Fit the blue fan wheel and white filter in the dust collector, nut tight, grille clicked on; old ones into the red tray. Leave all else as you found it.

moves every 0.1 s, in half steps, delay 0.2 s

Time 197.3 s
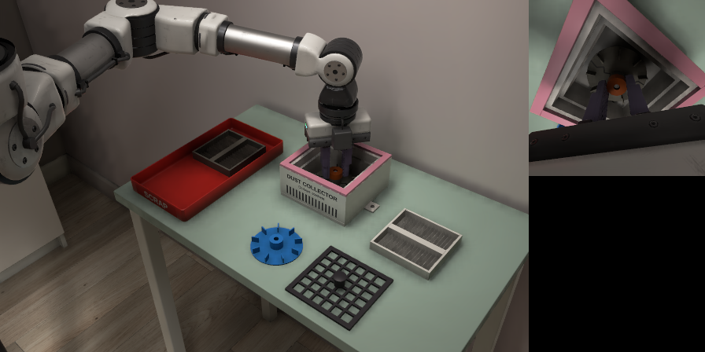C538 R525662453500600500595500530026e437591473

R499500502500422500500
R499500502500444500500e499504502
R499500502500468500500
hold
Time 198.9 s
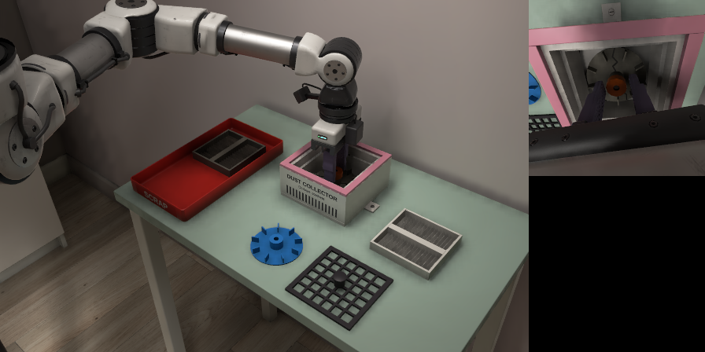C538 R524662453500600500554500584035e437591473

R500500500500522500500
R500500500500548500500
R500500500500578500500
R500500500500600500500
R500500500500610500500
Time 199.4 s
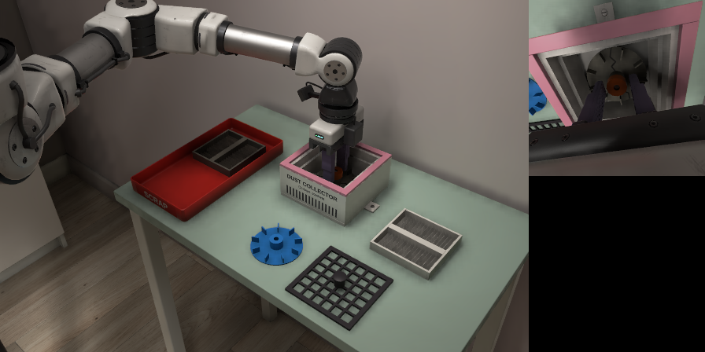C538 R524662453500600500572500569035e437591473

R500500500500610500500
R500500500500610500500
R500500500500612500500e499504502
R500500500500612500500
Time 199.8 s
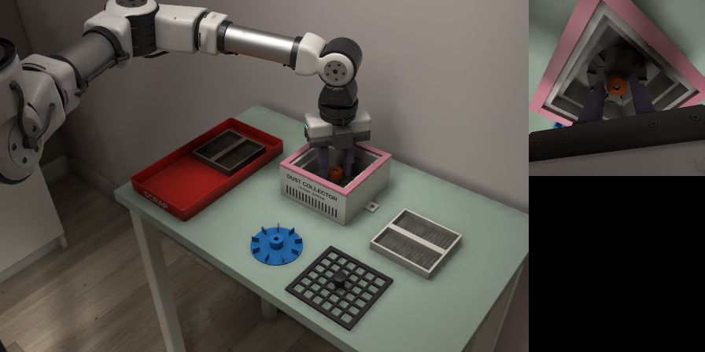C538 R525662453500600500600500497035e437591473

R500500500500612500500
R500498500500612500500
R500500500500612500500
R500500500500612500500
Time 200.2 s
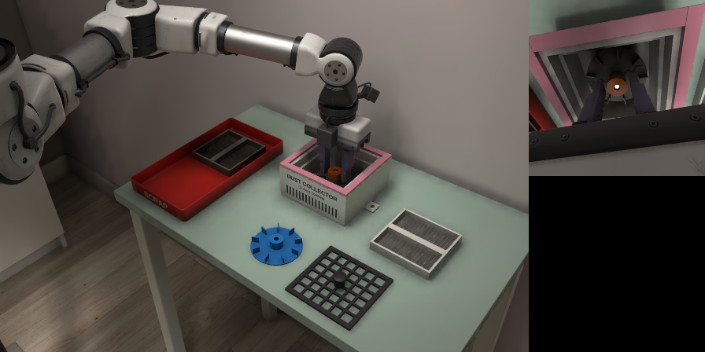C538 R525662453500600500565500424035e437591473

R500500500500612500500
R500500500500610500500
R498500499499610502500
R500500500499612502500e500504500
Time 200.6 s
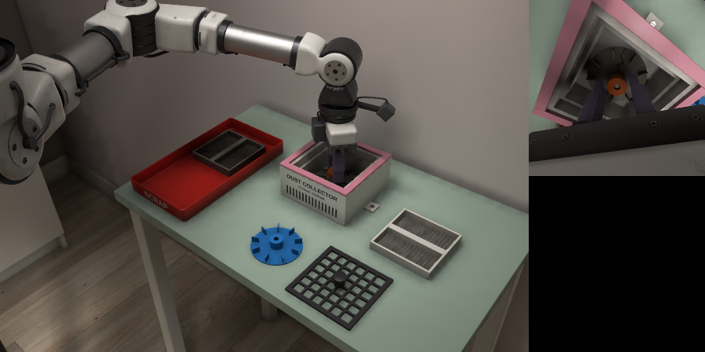C538 R525662453500600500489500401035e437591473

R500500500500612500500
R500500500500612500500
R500500500500612500500
R500500500499612502500
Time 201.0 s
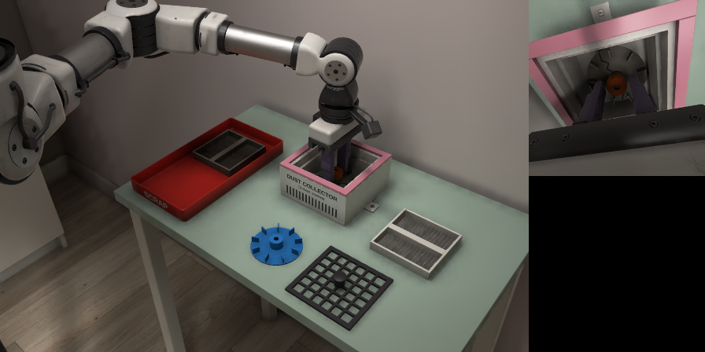C538 R524662453500600500420500441035e437591473

R500500500499612502500
R500500500498612499500
R500500500498610499500
R500500500500610500500
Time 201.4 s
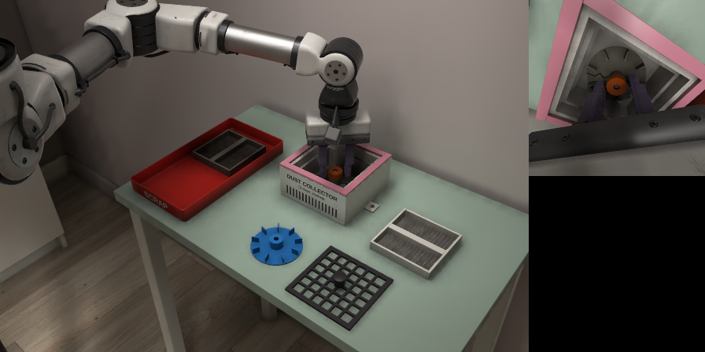C538 R524662453500600500402500519035e437591473

R500500500500612500500e499506502
R500500500500612500500
R500500500500608500500
R500500500500588500500
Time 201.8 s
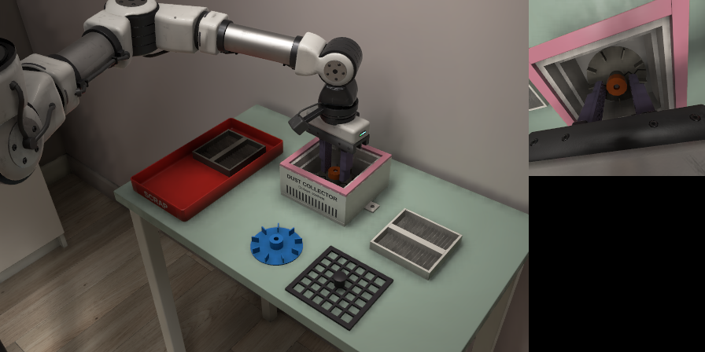C538 R524662453500600500447500585035e437591473

R500500500500564500500
R500500500500536500500
hold
hold
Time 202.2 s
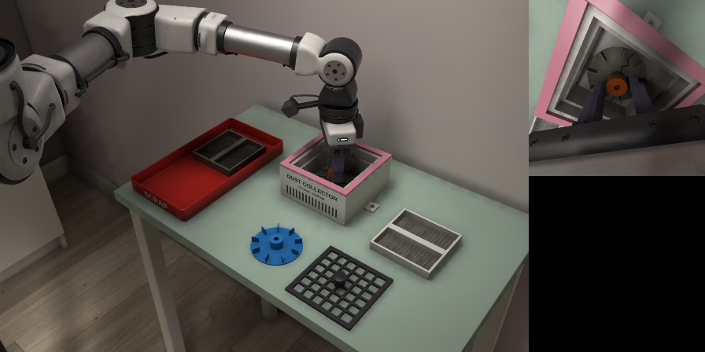C538 R524662453500600500502500600035e437591473

R500500500500498500465
hold
hold
hold
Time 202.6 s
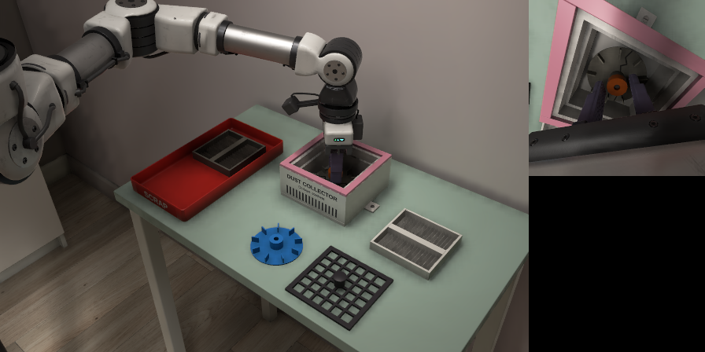C538 R524662453500600500504500600035e437591473

hold
hold
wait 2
R500500500500478500500
R500500500500452500500
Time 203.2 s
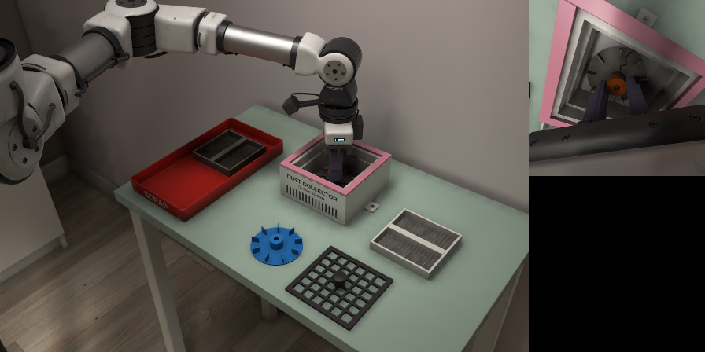C538 R524662453500600500504500600026e437591473

R500500500502422501500
R500500500502400501500
R500500500500390500500
R499500502500390500500e499506502
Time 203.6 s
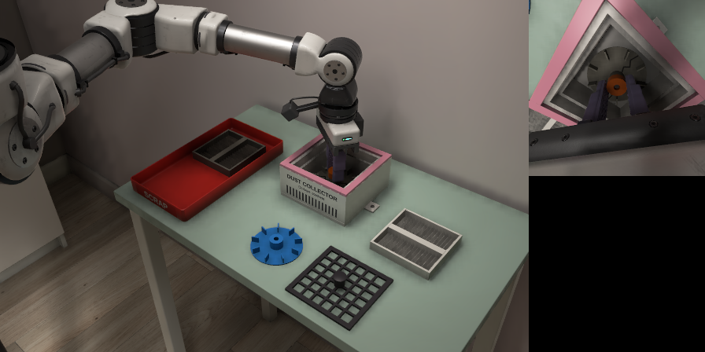C538 R524662453500600500462500593026e437591473

R499500502502388501500
R499500502502388501500
R500500500500388500500
R499500502500388500500
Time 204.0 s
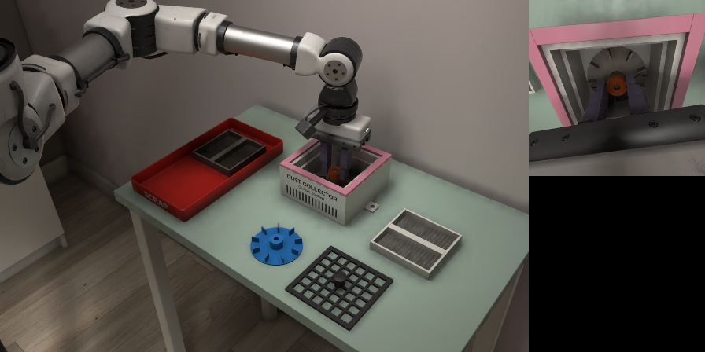C538 R524662453500600500407500536026e437591473

R499500502502388501500
R499500502502388501500
R499500502500388500500e502506501
R499500502500388500500
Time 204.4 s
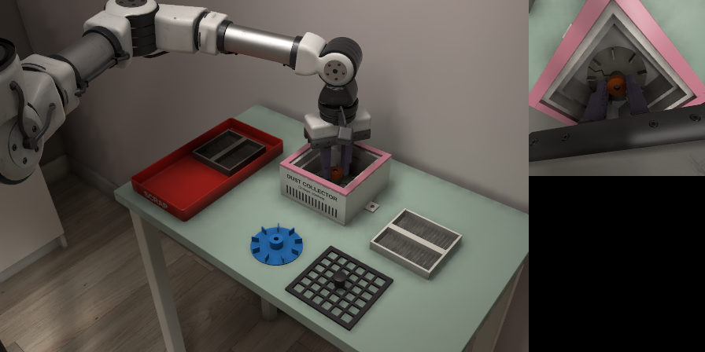C538 R525662453500600500410500456026e437591473

R499500502502388501500
R499500502500388500500
R497500501500388500500
R497500501502388501500
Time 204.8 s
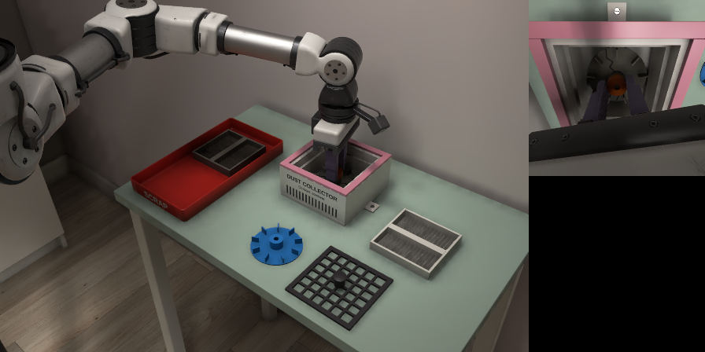C538 R525662453500600500472500404026e437591473

R498500499500388500500
R498500499500390500500
R498500499502390501500e502506501
R498500499500388500500
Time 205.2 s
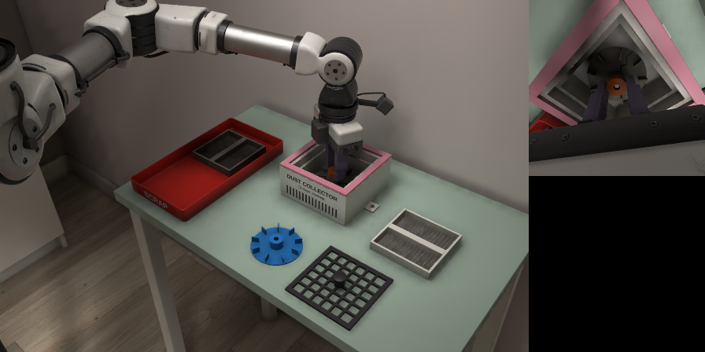C538 R525662453501600500551500414026e437591473

R498500499500388500500
R498500499502388501500
R500500500500388500500
R500500500500388500500
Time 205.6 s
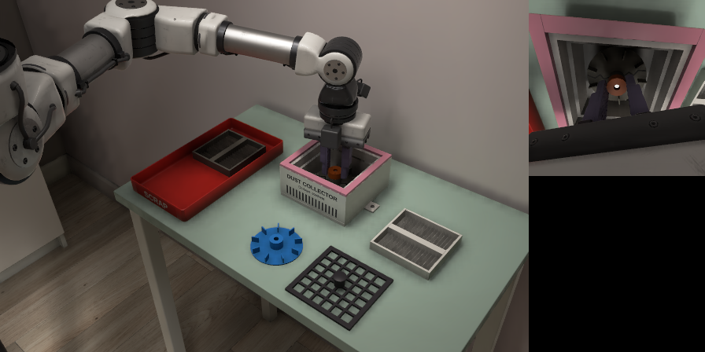C538 R525662453501600500598499479026e437591473

R500500500500388500500
R500500500500392500500
R500500500500412500500
R500500500500436500500
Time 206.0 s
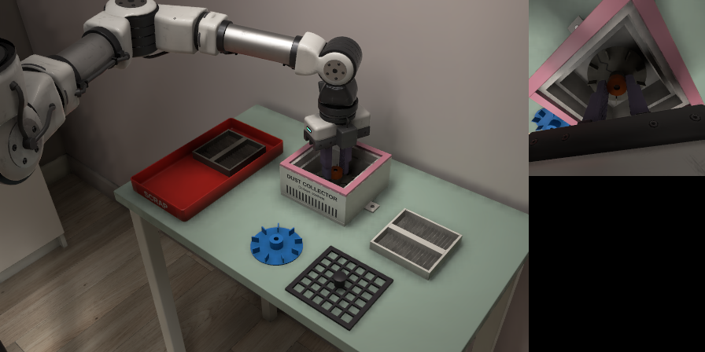C538 R524661453501600500582500557026e437591473

R500500500500464500500
hold
hold
hold
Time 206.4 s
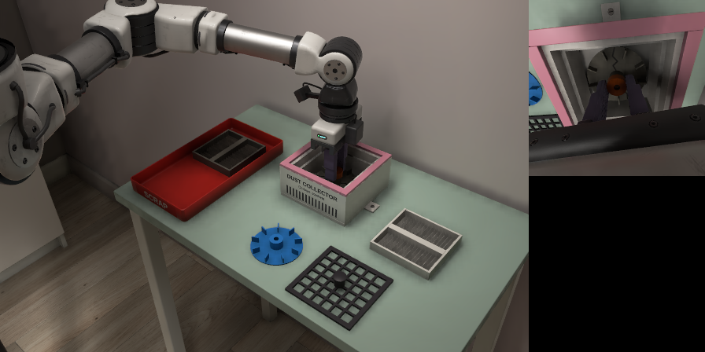C538 R524661453500600500553500585026e437591473

R500500500500500500510
R500500500500500500509
hold
hold
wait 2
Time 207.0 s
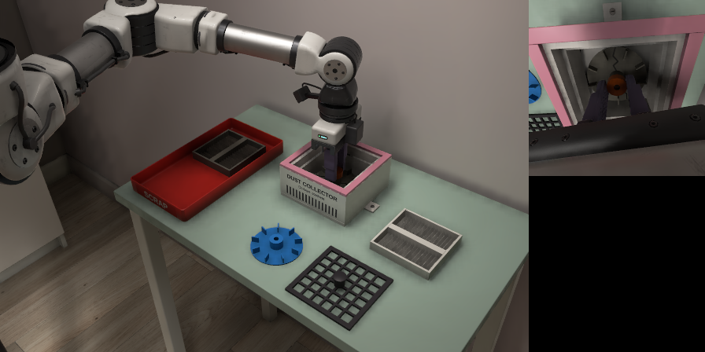C538 R524661453500600500553500585035e437591473

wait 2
R500500500500524500500
R500500500500550500500
R500500500500578500500
R500500500500598500500
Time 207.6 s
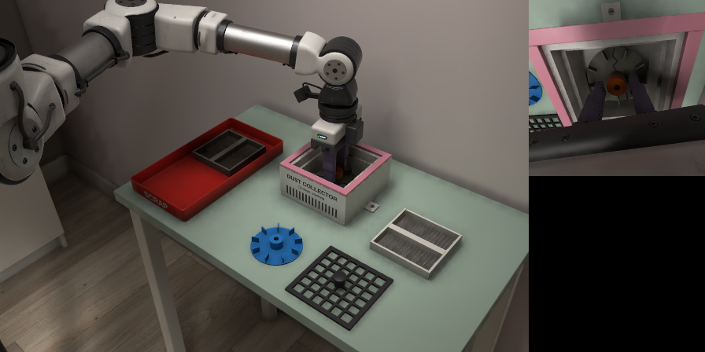C538 R524661453500600500563500578035e437591473

R500500500500608500500
R500500500500612500500e502508501
R500500500500612500500
R500500500500612500500
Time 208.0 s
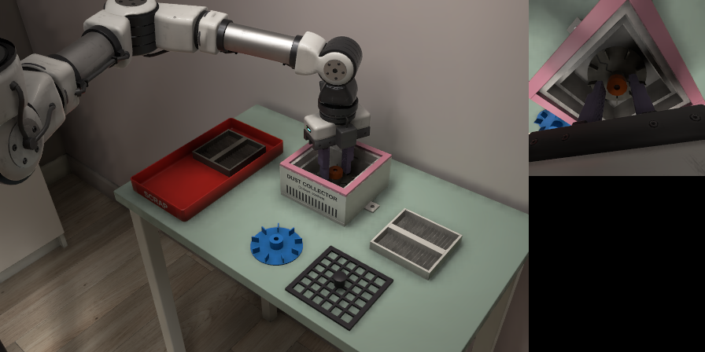C538 R524661453500600500599500517035e437591473

R500500500500612500500
R500500500500612500500
R500500500500610500500
R500500500500610500500
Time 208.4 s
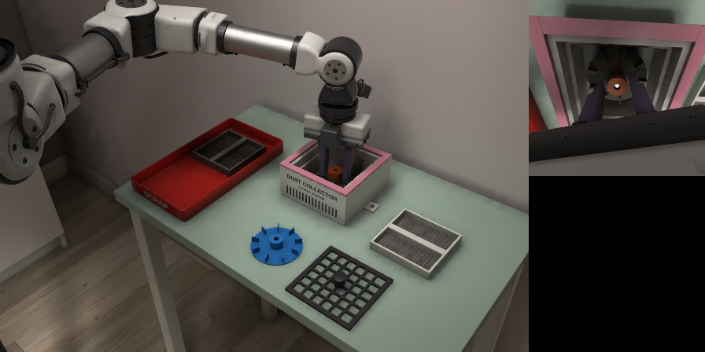C538 R524662453500600500579500439035e437591473

R500500500500612500500
R500500500500612500500
R500500500499612502500
R500500500499612502500
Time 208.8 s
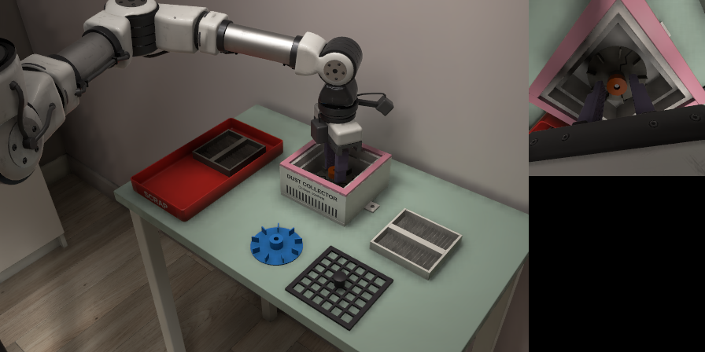C538 R524661453500600500510500400035e437591473

R500500500500612500500
R500500500498612499500e497508501
R500500500500610500500
R500500500500610500500
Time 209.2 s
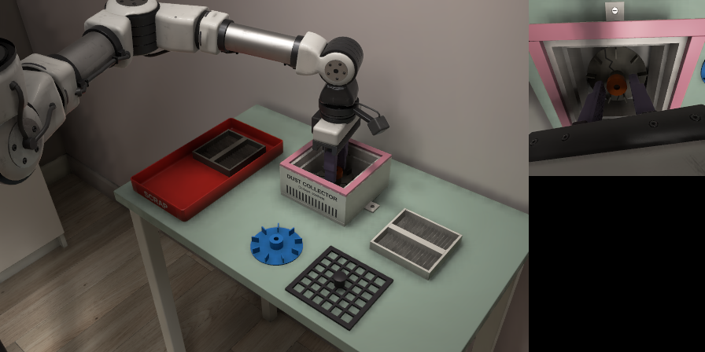C538 R524661453500600500433500425035e437591473

R500500500500612500500
R499500502500612500500
R499500502500612500500
R500500500499612502500
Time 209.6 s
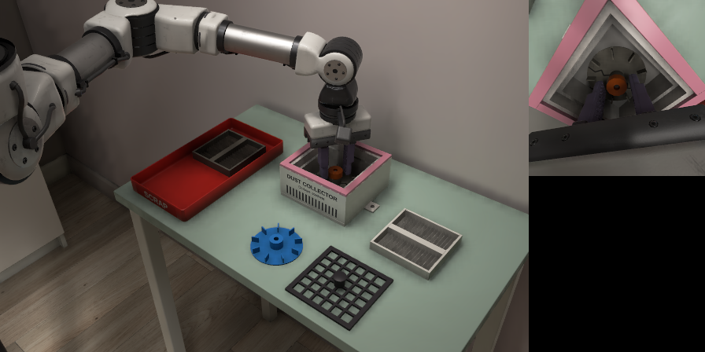C538 R524662453500600500400500498035e437591473

R501500498499612502500
R500500500500612500500
R500500500500612500500
R500500500500608500500
